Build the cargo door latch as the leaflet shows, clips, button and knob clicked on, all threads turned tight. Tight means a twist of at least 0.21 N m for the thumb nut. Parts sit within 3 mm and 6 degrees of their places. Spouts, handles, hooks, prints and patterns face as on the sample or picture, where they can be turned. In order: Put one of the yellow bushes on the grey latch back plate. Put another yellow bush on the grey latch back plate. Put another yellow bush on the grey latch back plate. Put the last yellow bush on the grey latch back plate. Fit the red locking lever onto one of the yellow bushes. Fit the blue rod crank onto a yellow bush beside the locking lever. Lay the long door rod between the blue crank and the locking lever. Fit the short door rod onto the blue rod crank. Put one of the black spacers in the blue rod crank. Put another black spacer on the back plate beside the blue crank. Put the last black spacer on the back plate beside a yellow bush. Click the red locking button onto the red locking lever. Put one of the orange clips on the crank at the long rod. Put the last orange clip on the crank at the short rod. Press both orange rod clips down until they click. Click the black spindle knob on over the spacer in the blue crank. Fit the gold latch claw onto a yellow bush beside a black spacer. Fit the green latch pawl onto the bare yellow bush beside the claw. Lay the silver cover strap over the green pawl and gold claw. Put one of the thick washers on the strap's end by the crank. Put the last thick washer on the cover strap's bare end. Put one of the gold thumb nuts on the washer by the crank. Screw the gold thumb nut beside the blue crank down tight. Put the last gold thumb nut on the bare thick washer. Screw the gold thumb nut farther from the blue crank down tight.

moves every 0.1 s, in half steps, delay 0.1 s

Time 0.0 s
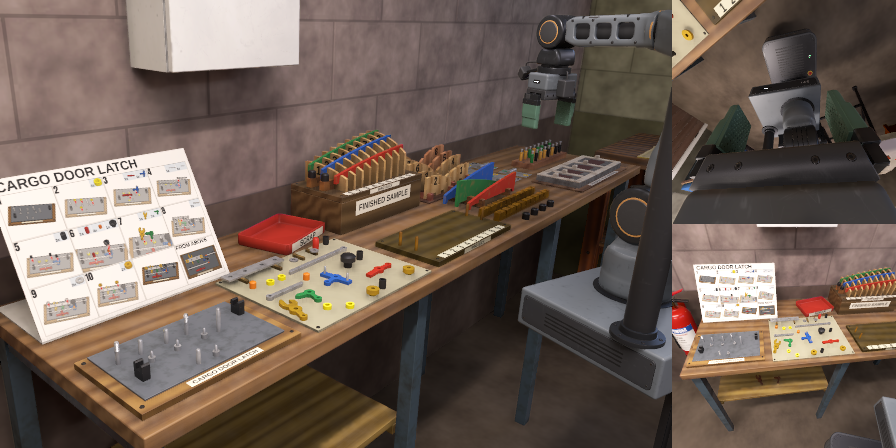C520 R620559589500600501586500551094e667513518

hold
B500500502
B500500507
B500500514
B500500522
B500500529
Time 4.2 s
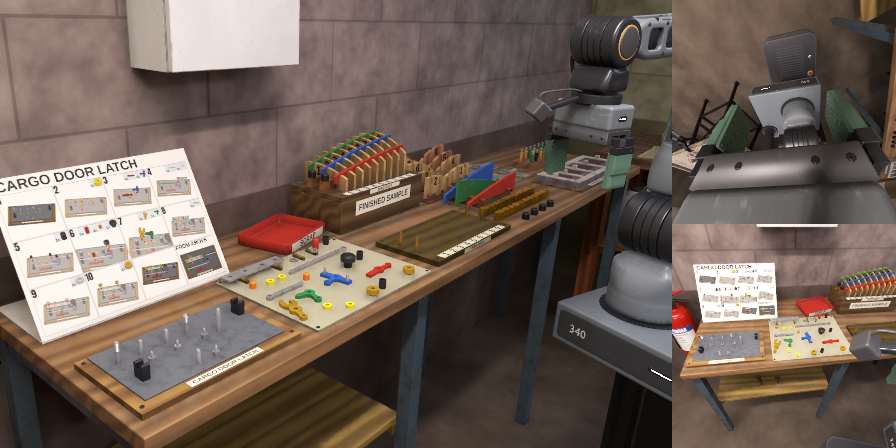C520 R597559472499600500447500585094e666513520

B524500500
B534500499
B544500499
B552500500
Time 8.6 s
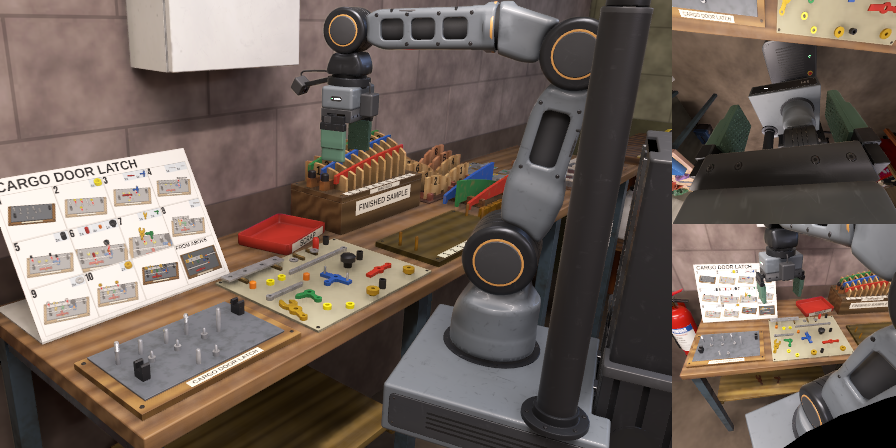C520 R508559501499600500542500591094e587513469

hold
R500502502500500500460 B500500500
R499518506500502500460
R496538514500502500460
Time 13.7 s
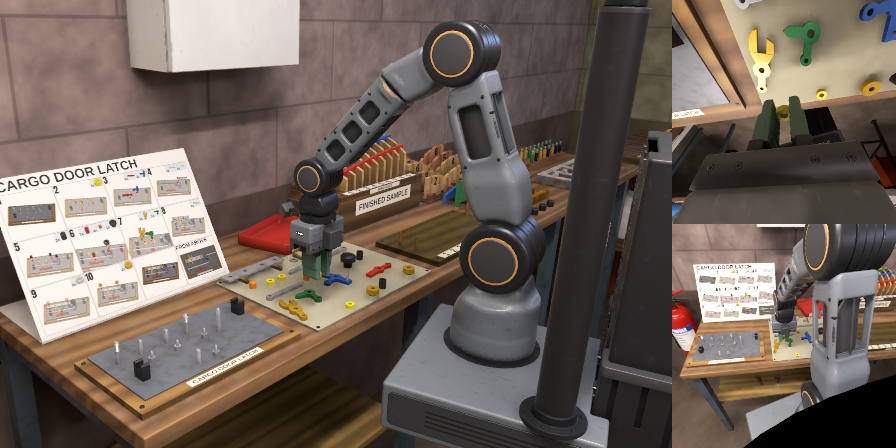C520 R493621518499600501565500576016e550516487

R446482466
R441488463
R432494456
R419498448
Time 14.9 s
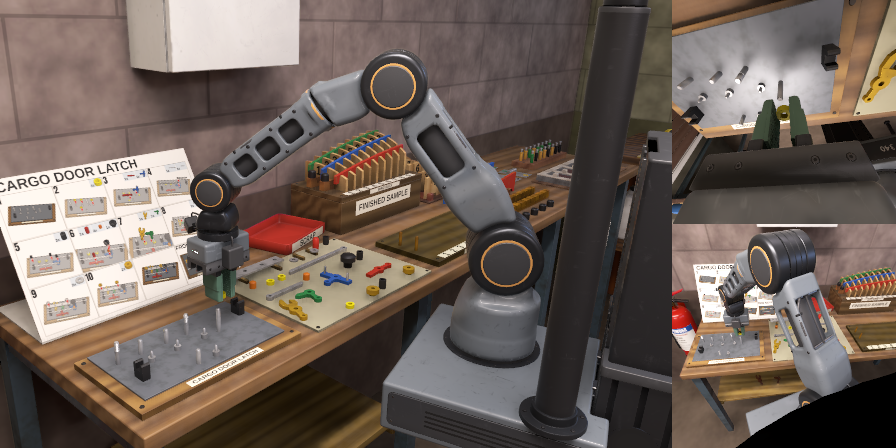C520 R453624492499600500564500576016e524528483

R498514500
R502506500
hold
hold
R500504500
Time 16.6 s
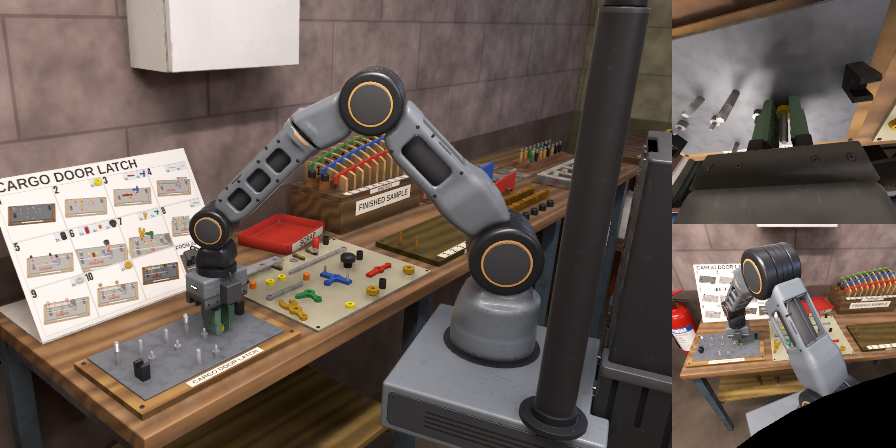C520 R453639492499600500564500576016e517534484

hold
R500500500
hold
R500500500500500500510
R500500500500500500507
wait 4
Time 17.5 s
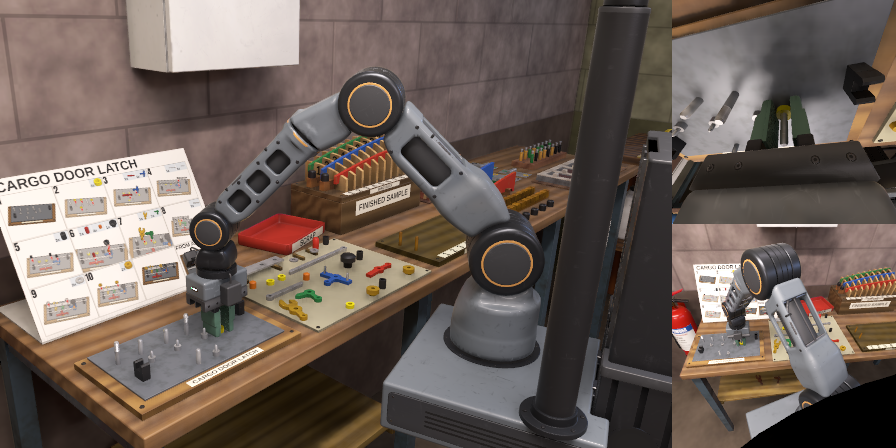C520 R453639492499600500564500576023e517534484

R500498500
R500490502
R500480502
R500460500
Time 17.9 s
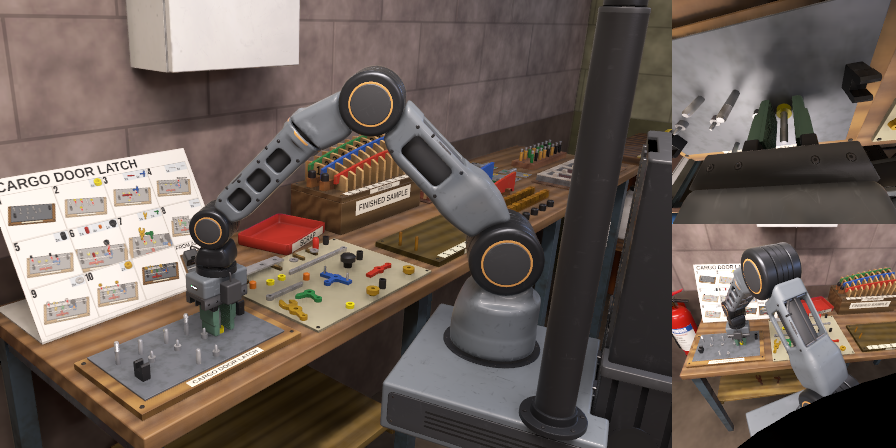C520 R453637493499600500564500576023e518533484

R500442500
R504440503
R511452508500500500507
R526462516
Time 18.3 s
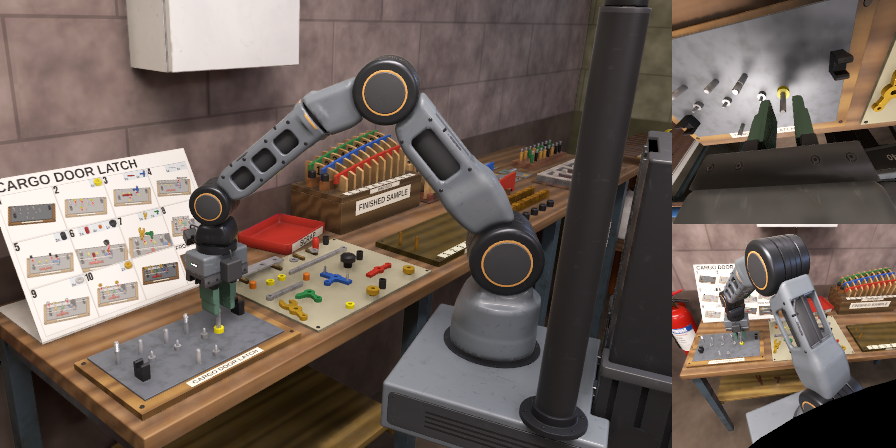C520 R454626493499600500564501576023e524528483

R545470525
R564480536
R579486544
R590492549
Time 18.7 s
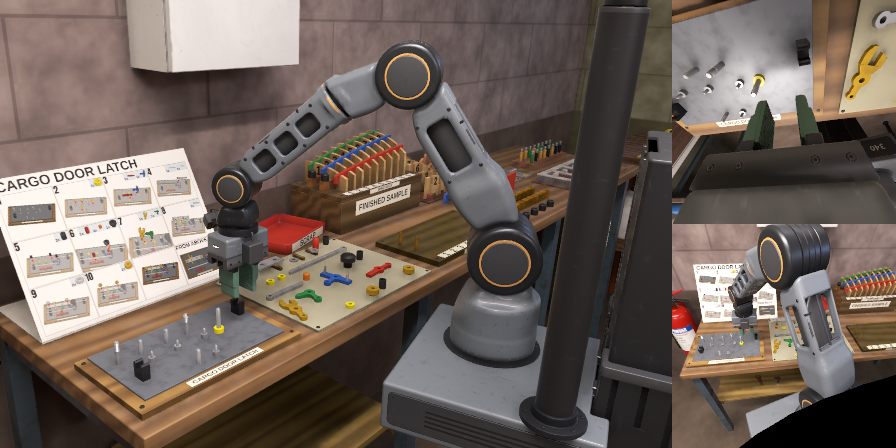C520 R466621500499600500565501576030e534522485

R595496552
R597500553
R595500552
R593502552
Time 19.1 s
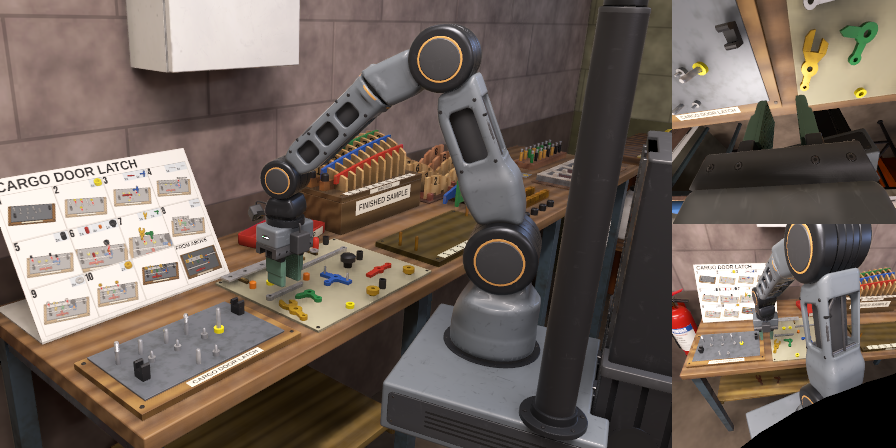C520 R486621511498600500565501576030e547516486

R591502552
R584508547
R575512541
R560520533
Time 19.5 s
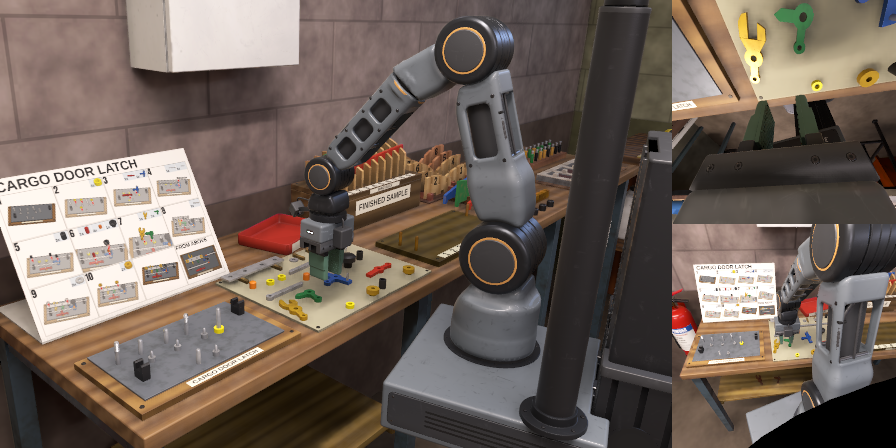C520 R504622520498600500564501576030e556514486

R549528527
R535536521
R526540516
R515538508
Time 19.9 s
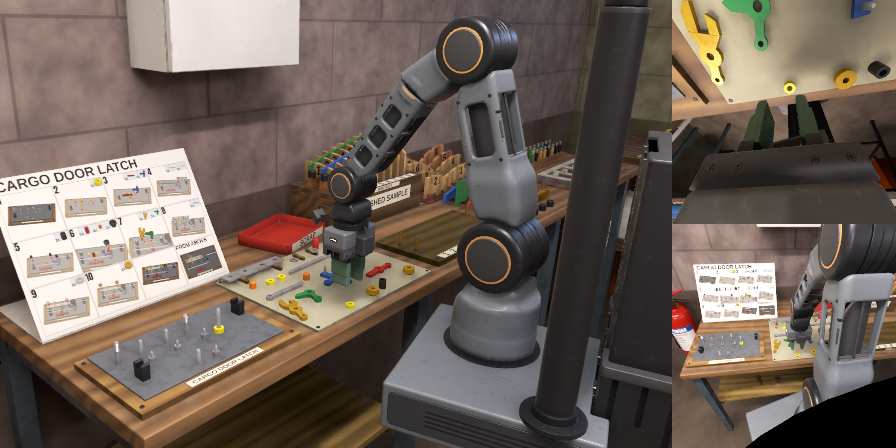C520 R512629525499600500564501576030e555515490

R506530503
R500516500
hold
hold
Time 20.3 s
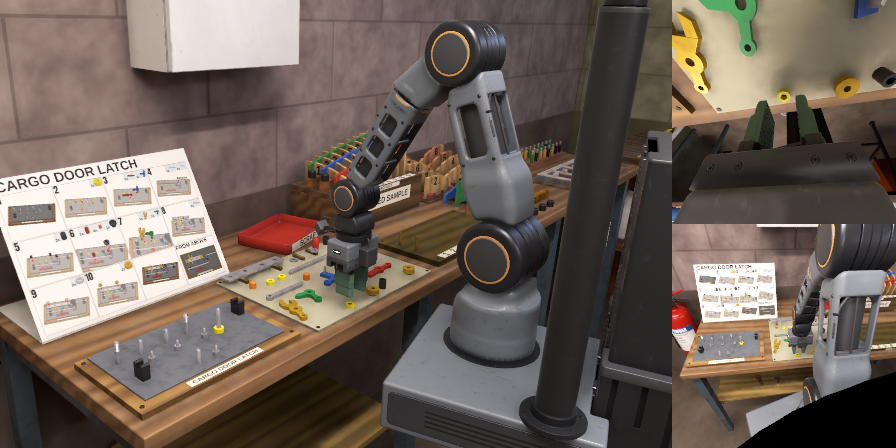C520 R513633525499600500564500576030e552516492

hold
R500510500
R500524500
R500536500
R500538500
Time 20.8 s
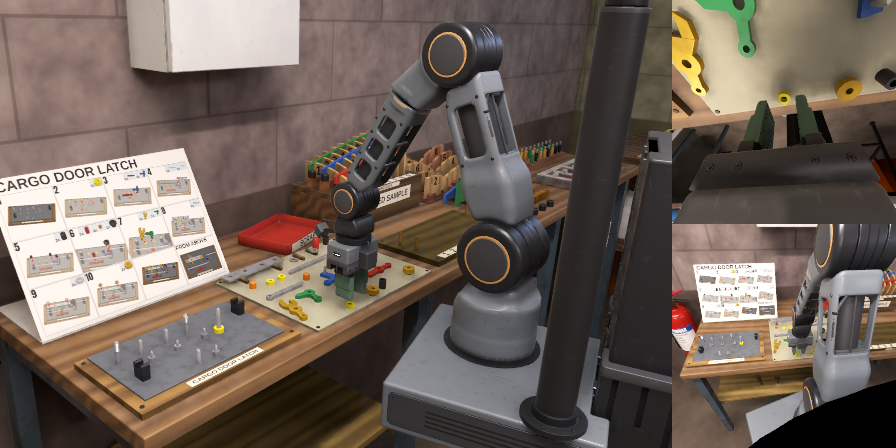C520 R513637525499600500564500576030e549517495

R500528500
R500516502
hold
R500502500
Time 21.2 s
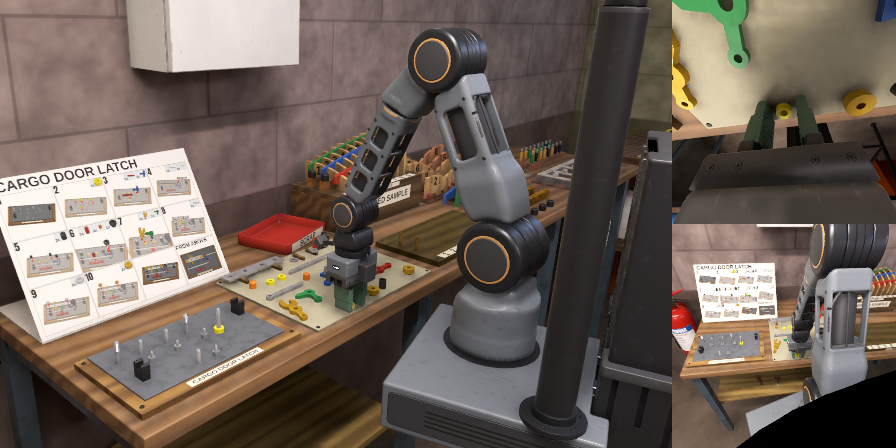C520 R513642525499600500564500576030e546519497

R500500500500500500470
hold
hold
hold
hold
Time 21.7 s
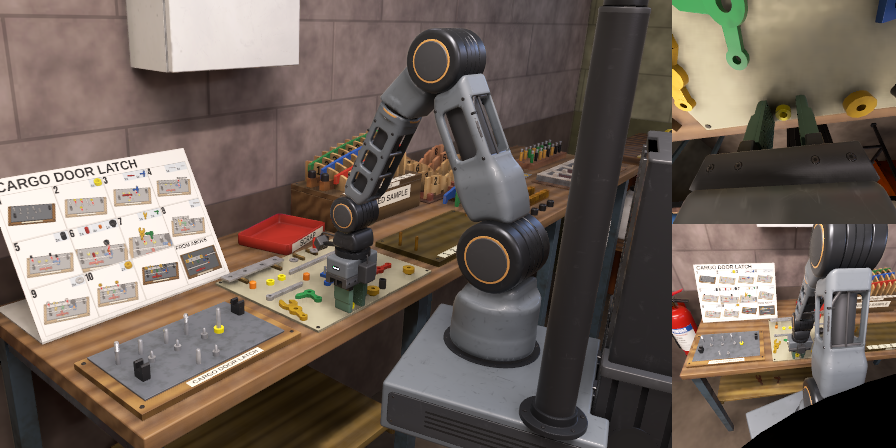C520 R513642525499600500564500576021e546519497

hold
hold
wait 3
R500490500
R498478500
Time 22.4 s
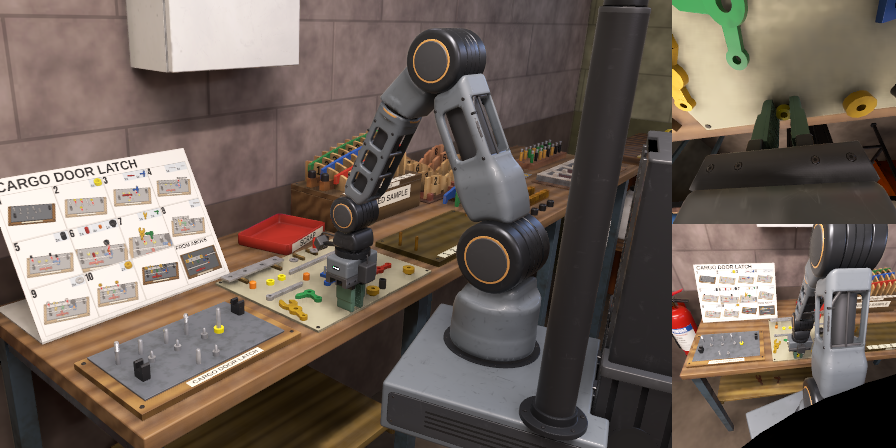C520 R513642525499600500564500576017e547519497

R496460497
R491448493
R481446489
R474450484
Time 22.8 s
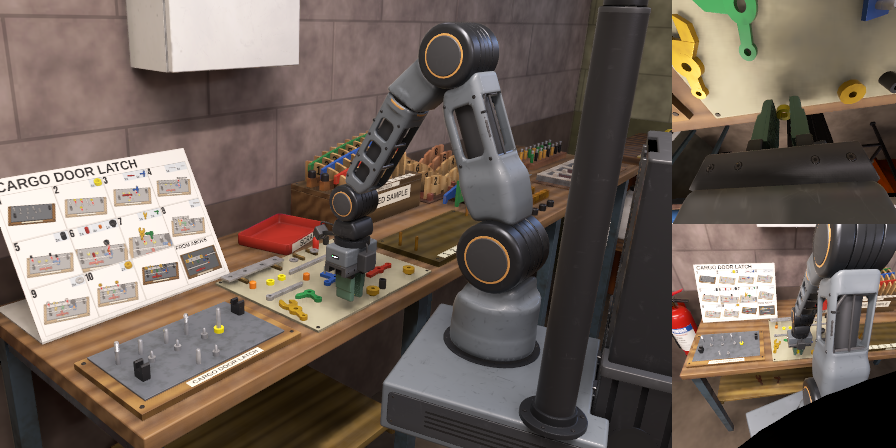C520 R512633524499600501565500576017e552516491

R464460481
R455466475
R446474470
R434482464
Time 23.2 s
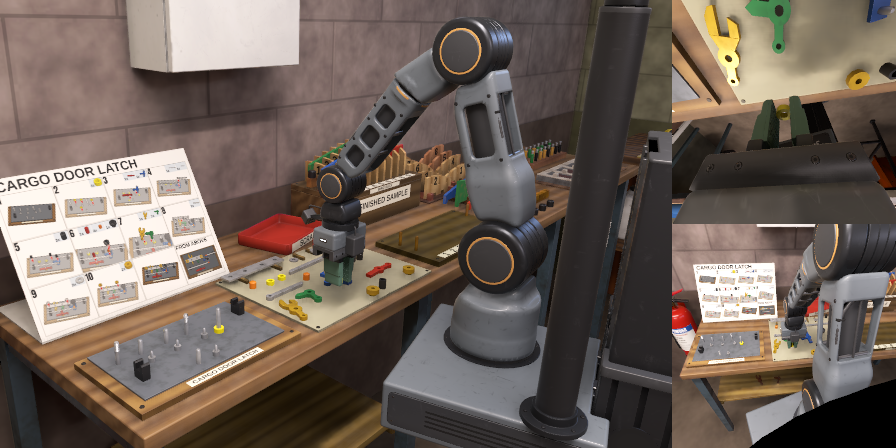C520 R503625520499600501564500576017e553515487

R423490458
R412496451
R405498446
R401500445
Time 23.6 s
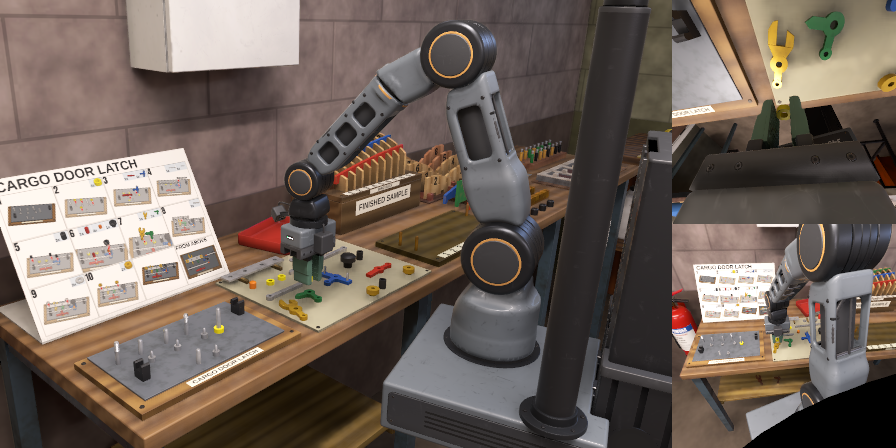C520 R487623511500600501564500576017e544517486

R399500445
R399502443
R401502443
R401500445
